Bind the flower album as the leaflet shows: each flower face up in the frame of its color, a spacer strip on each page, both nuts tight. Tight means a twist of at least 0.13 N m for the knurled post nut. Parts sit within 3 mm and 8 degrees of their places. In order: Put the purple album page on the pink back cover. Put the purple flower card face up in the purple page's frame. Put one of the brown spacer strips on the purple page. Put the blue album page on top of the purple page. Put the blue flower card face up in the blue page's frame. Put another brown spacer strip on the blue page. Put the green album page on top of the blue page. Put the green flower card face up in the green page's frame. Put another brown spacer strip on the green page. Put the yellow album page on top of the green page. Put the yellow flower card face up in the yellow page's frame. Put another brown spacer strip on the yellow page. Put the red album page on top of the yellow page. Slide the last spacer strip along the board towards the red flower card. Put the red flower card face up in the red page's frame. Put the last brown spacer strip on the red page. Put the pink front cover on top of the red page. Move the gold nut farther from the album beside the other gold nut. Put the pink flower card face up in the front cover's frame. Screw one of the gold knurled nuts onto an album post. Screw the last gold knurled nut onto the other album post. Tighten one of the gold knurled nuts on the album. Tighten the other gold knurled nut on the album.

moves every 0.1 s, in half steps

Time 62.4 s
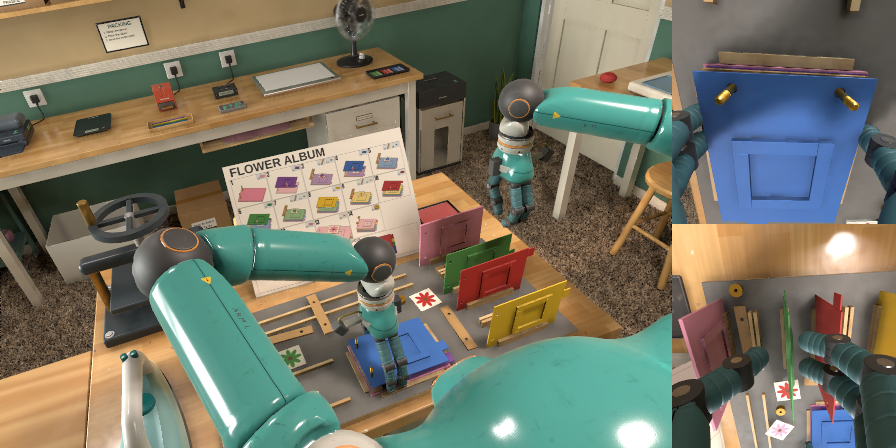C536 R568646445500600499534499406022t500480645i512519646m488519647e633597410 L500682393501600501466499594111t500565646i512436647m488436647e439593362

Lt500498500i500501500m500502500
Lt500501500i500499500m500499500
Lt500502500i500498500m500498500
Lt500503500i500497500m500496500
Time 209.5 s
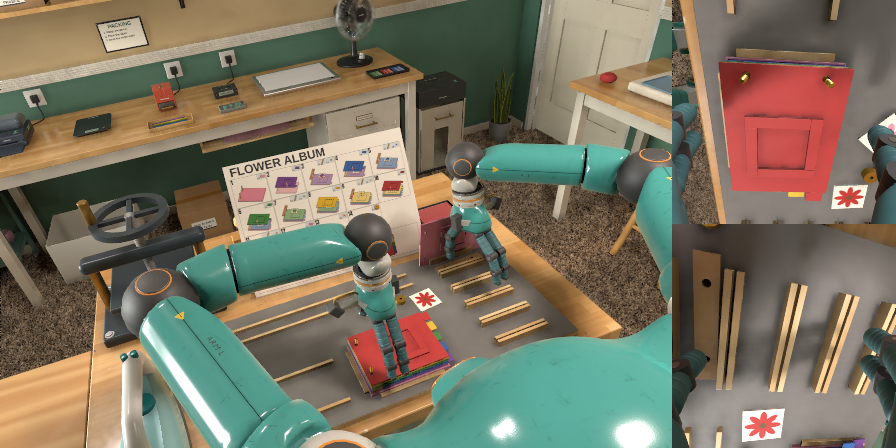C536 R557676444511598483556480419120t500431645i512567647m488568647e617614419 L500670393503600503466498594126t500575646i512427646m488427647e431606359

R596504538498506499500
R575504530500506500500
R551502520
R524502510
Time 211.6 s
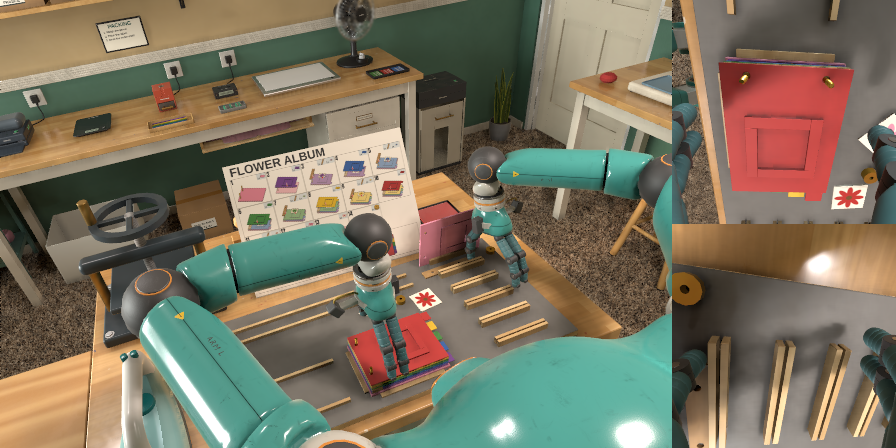C536 R565681445512598483552479417120t500431645i512567647m488568647e622616417 L500670393503600503466498594126t500575646i512427646m488427647e431606359

R466500486
R481500493
R492500498
hold
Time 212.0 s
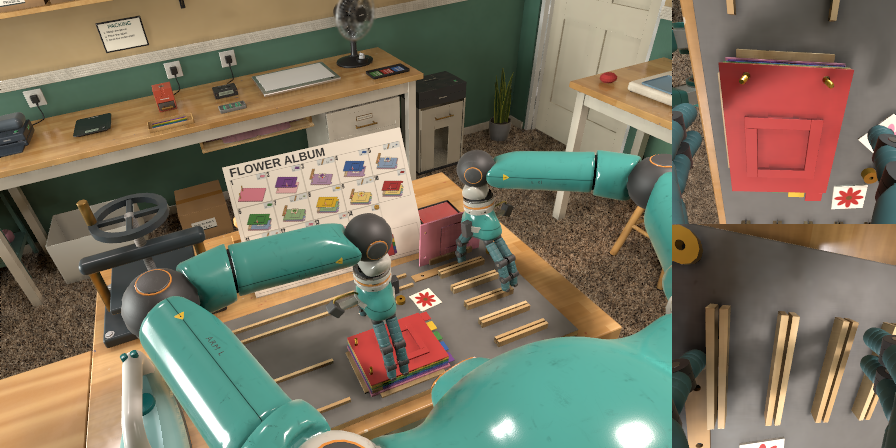C536 R560681443512598483552479417120t500431645i512567647m488568647e619616418 L500670393503600503466498594126t500575646i512427646m488427647e431606359

hold
R492500498499498502500
R484500495
R477500491
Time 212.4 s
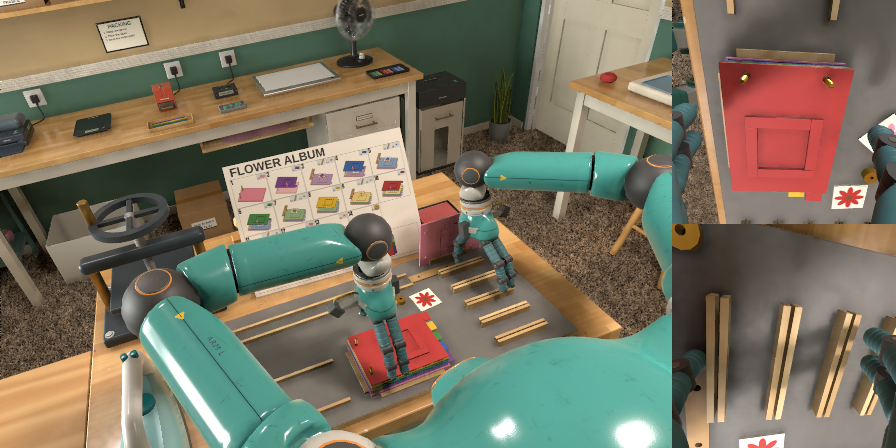C536 R558681443511598483552479417120t500431645i512567647m488568647e618617419 L500670393503600503466498594126t500575646i512427646m488427647e431606359

R471500489499500502500
R468500487
R468500487
R473500490
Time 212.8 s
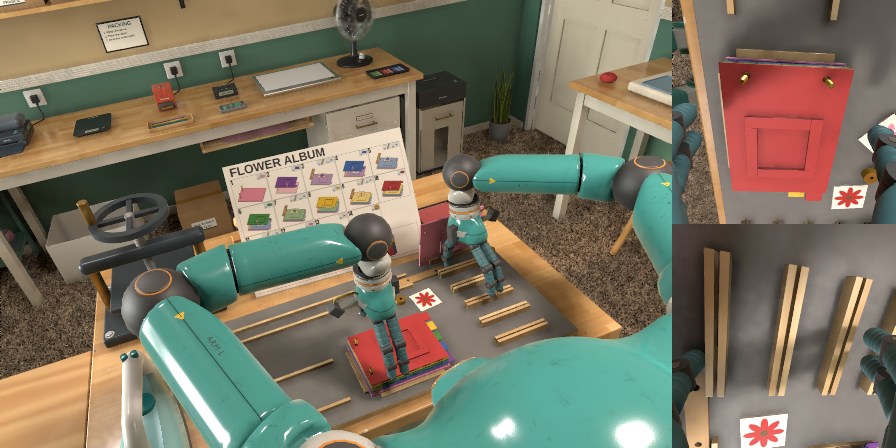C536 R551681440511598482553479418120t500431645i512567647m488568647e614617420 L500670393503600503466498594126t500575646i512427646m488427647e431606359

R481500493
hold
hold
R500500500
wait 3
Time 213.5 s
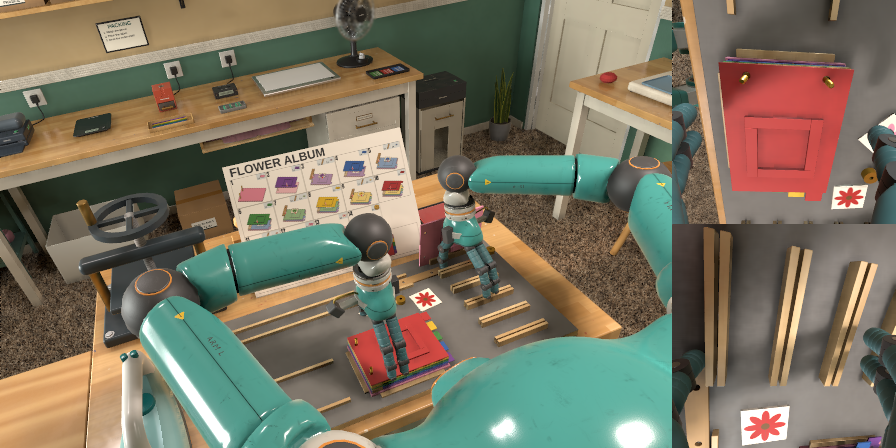C536 R550681439511598482553479418120t500431645i512567647m488568647e612618420 L500670393503600503466498594126t500575646i512427646m488427647e431606359

R503492502t500507501i500493500m500494500 L510500513500498500500t500494500i500507500m500507500
R508480502t500513501i500488500m500488500 L522500530t500489500i500512500m500512500
R510454504t500504501i500488500m500489500e506470499 L537500554497496501500t500489500i500512500m500511500
R509430501t500497500i500489500m500489500 L552500572497496501500t500491499i500511499m500511499
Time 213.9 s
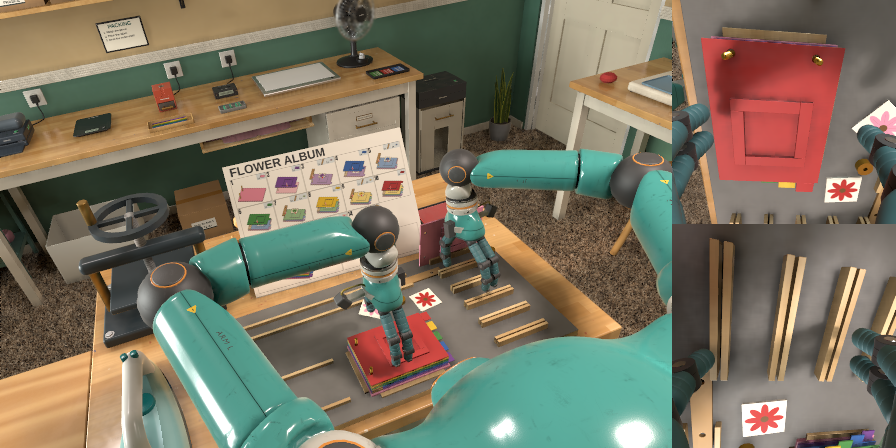C536 R551676440511598482553479418102t500439646i512557647m488558647e613615420 L504670399503600502464499593109t500565646i512438647m488438647e437607364

R506408501i500488500m500489500 L560498582499494502500t500493500i500512500m500511500
R503398502i500488500m500489500 L560500582499494502500t500494500i500512500m500511500
R503398511501502498500t500499500i500488500m500489500 L561500584499494502500t500494500i500513499m500512499
R507412523504504500500i500488500m500488500e495440492 L559504583499494502500t500493499i500512494m500512495
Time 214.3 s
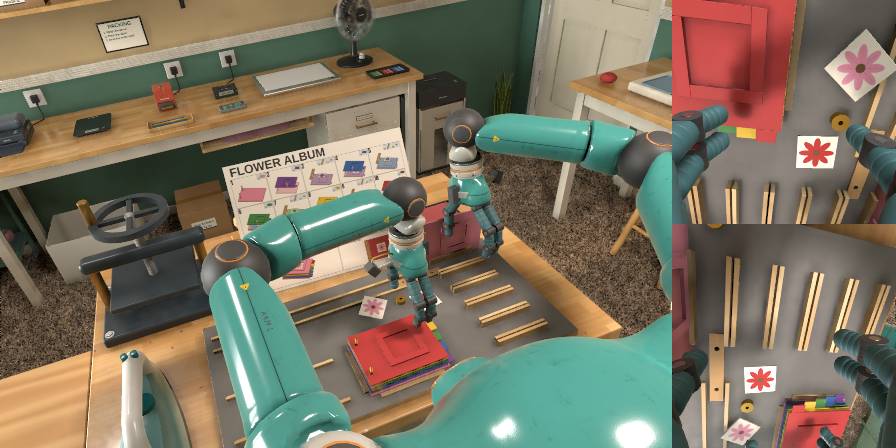C536 R552655441511598483552480417096t500432645i512544647m488546647e613605419 L517670417501600500461501592088t500556646i512452646m488451647e455608375

R514444553510512504500i500488500m500488500e501452491 L554516576499496502500t500492499i500512489m500512490
R522470582516518508500i500488500m500488500 L547528564500496500500t500491499i500506493m500506493
R526486598518520509500i500488500m500488500 L534536547500496500500t500491496i500504493m500504493
R526486598518520509500i500488500m500488500 L518532528t500490493i500503495m500504494
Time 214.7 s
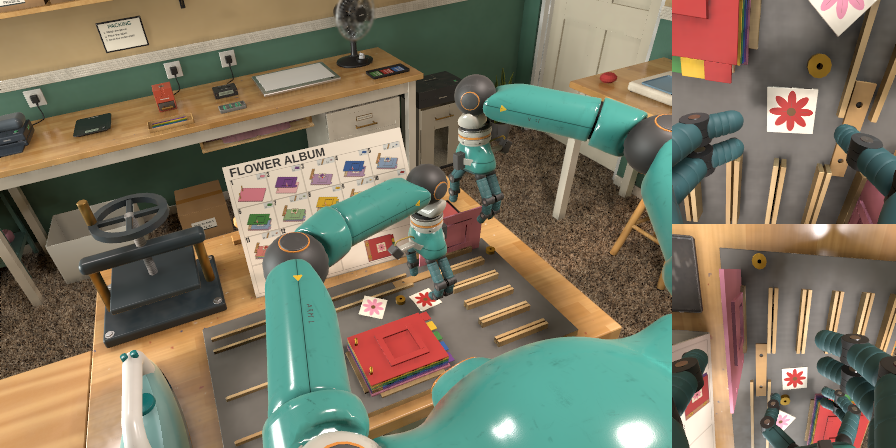C536 R556646457504600491543490410082t500432646i512530647m488532647e613598418 L527675431501600498458502591065t500546644i512464637m488463638e474612380

R520486578516516508500i500489500m500487500 L506518513t500492491
R514490553512512503500t500518501i500496499m500496499 L501506503t500495493
R507494528508506502500t500514500i500497500m500497500 Lt500496494
Rt500518499i500498500m500497500 Lt500497496
